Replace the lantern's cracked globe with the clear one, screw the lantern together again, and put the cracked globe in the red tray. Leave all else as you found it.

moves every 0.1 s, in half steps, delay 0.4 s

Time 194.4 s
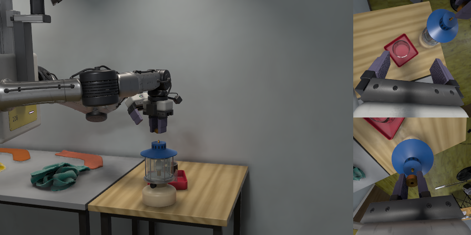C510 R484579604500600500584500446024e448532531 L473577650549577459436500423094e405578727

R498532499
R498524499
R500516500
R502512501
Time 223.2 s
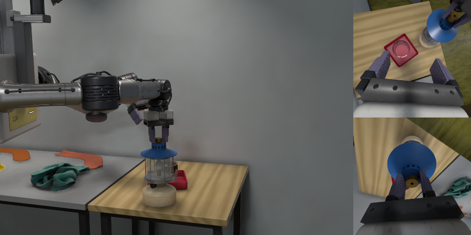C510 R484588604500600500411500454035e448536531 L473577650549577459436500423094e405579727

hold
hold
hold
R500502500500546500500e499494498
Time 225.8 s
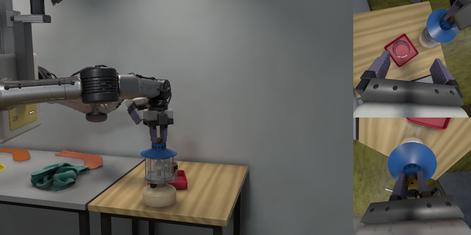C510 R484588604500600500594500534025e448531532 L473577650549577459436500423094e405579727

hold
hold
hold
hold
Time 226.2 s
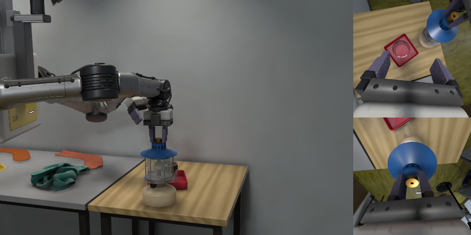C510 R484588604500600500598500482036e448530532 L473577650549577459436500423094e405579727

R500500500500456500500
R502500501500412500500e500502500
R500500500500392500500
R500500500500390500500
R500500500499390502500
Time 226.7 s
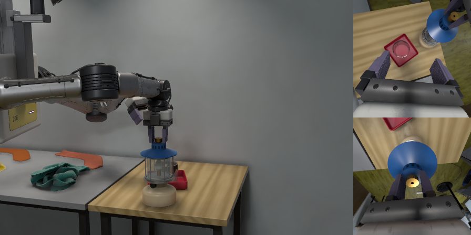C510 R484588604500600500599500484036e448530532 L473577650549577459436500423094e405578727

R500500500500390500500e503506505
R500500500500390500500
R500500500500390500500
R500502500500390500500e501508498
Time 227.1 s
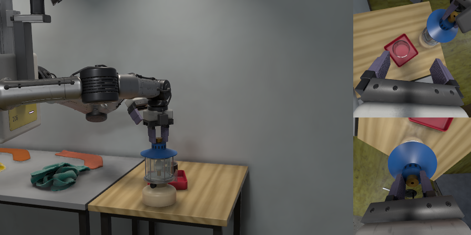C510 R484588604500600500583500556036e448531532 L473577650549577459436500423094e405579727

R501500502500390500500
R502500501500390500500
R500502500500390500500e500504500
R500500500500390500500
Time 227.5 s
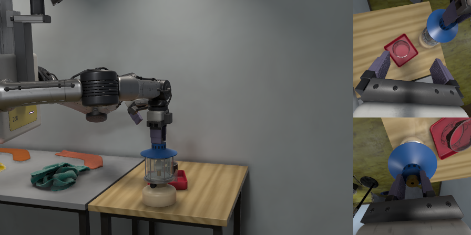C510 R484588604500600500519500598036e448533531 L473577650549577459436500423094e405579727

R500498500500390500500
R500500500500390500500e501504502
R500500500500390500500
R500500500500390500500
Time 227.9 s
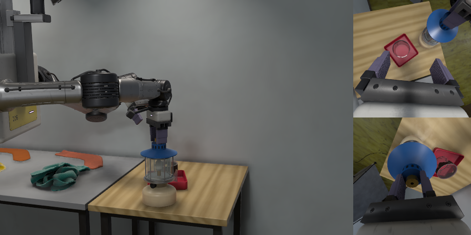C510 R484588604500600500444500583036e448534531 L473577650549577459436500423094e405578727

R500500500500390500500e500502500
R500500500500390500500
R500500500500390500500
R500502500500390500500e500502500
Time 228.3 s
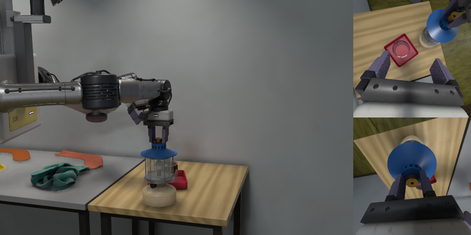C510 R484588604500600500402500519036e448535531 L473577650549577459436500423094e405579727

R500500500500390500464
R500498500500390500500
R500500500500396500500
R500500500500432500500
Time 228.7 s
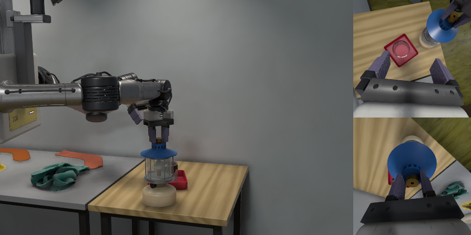C510 R484588604500600500417500444036e448536531 L473577650549577459436500423094e405579727

hold
hold
hold
hold
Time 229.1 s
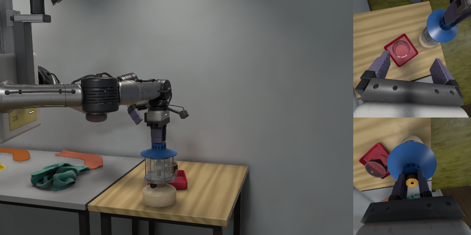C510 R484588604500600500477500403026e448537531 L473577650549577459436500423094e405578727

hold
R500502500500542500500e499492498
R500502500500582500500
R500502500500602500500
R500504500501604498500e501498502
R500504500501606498500
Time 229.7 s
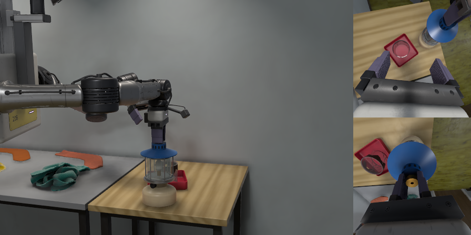C510 R484588604500600500482500402025e448537531 L473577650549577459436500423094e405578727

R500504500500604500500
R500506500500604500500e500500500
R500506500500604500500
R502506501498606499500
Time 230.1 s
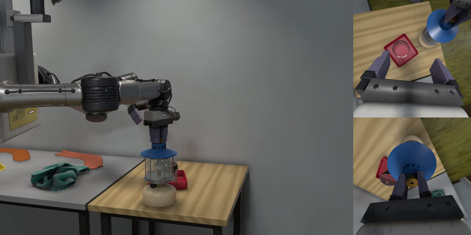C510 R484588604500600500426500433025e448536531 L473577650549577459436500423094e405578727

R502508501498606499500e498496499
R500508500498604499500e499496502
R500508500498604499500e499496502
R500508500498604499500e499498502
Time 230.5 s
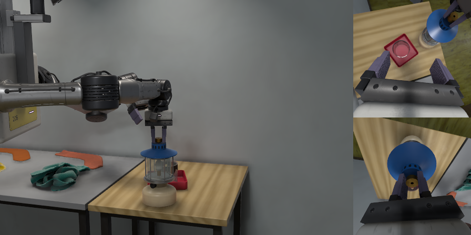C510 R484588604500600500400500501025e448536531 L473577650549577459436500423094e405578727

R502508501498604499500e499500502
R502508501498604499500e499500502
R500508500498606499500e499498502
R500508500500606500500e501496504
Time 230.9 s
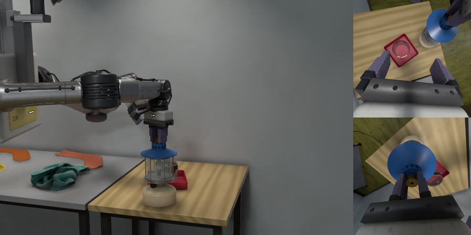C510 R484588604500600500427500568025e448535531 L473577650549577459436500423094e405579727

R502508501500598500500e499498502
R502508501500562500500e501500504
R500508500500524500500
hold
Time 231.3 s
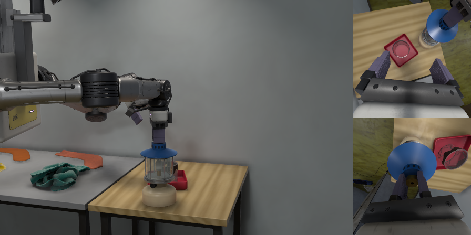C510 R484588604500600500483500599025e448534531 L473577650549577459436500423094e405578727

hold
R502508501500534500500
R502508501500562500500
R500508500500550500500
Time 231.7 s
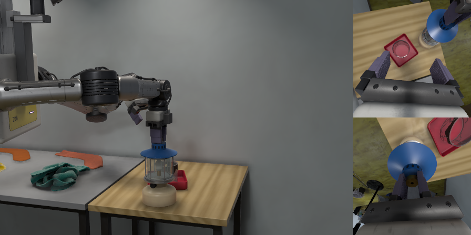C510 R484588604500600500538500592025e448533532 L473577650549577459436500423094e405579727

hold
hold
hold
R502508501500534500500
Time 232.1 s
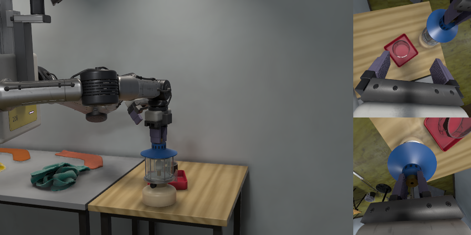C510 R484588604500600500557500582025e448533532 L473577650549577459436500423094e405579727

R502508501500562500500e499496502
R500508500500552500500
hold
hold
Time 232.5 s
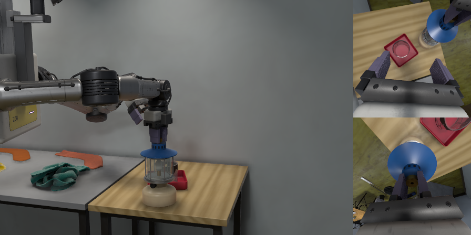C510 R484588604500600500564500577025e448533531 L473577650549577459436500423094e405579727

hold
hold
R499506498499500502540
R499502498499500502540
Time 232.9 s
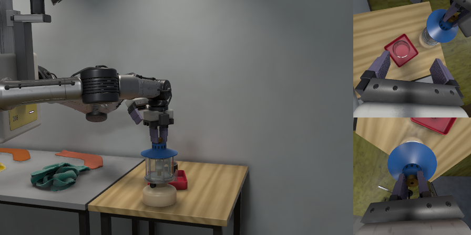C510 R484588604501600500584499554025e448532532 L473577650550577459436500423094e405578727

R499502498499500502540
R499502498499500502540
R498502499499500502540
R500496500500500500540
R499480502500500500540
R501460498500500500540
R495436490505500497534
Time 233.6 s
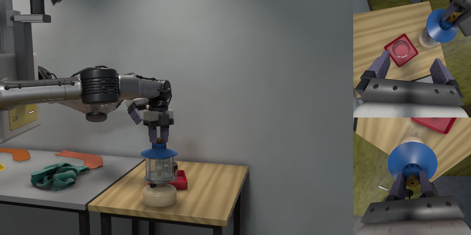C510 R484588604500600500584500554038e448532532 L473577650549577459436500423094e405578727

R486420477510500495500
R470430452518500489500e483458410
R456452431526500483500
R448470422528500481500
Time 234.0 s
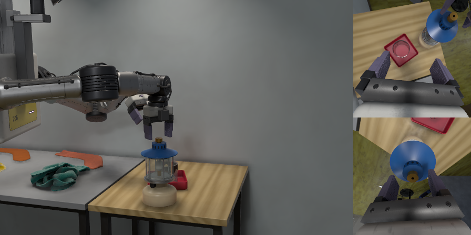C510 R484583604500600500584500554074e448530532 L473577650549577459436500423094e405578727

R450476427528500483500
R464484446523500486500
R477490464515500490500
R488496484507498496500
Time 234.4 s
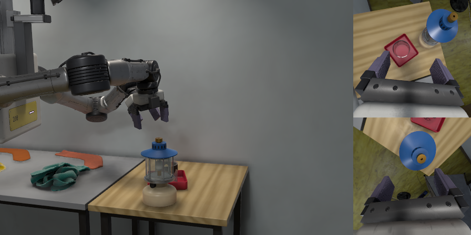C510 R479571596508599512584487553094e444522514 L473577650549577459436500423094e405579727

hold
hold
R500500500
hold
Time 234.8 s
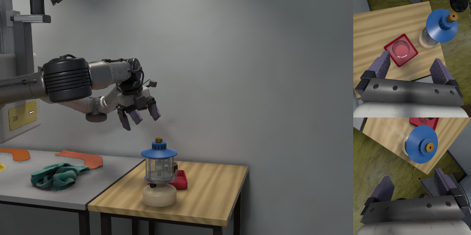C510 R470566583519594528581469550094e437524493 L473577650549577459436500423094e405579727

hold
hold
hold
hold
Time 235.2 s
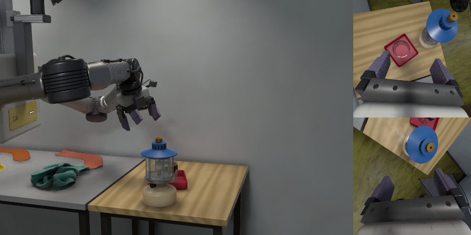C510 R470566583519594529581469550094e436524492 L473577650549577459436500423094e405579727

hold
hold
hold
hold
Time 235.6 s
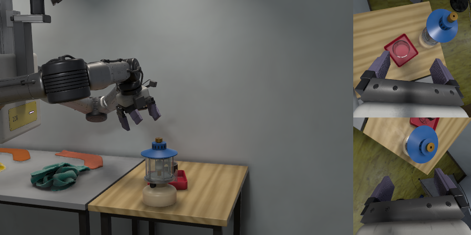C510 R470566583519594529581469550094e436524492 L473577650549577459436500423094e405579727

hold
hold
hold
hold
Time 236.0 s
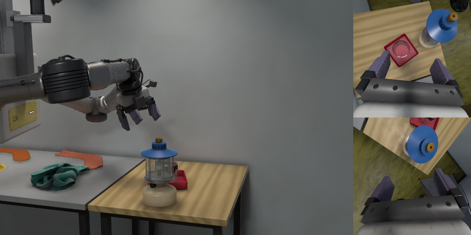C510 R470566583519594529581469550094e436524492 L473577650549577459436500423094e405579727

done
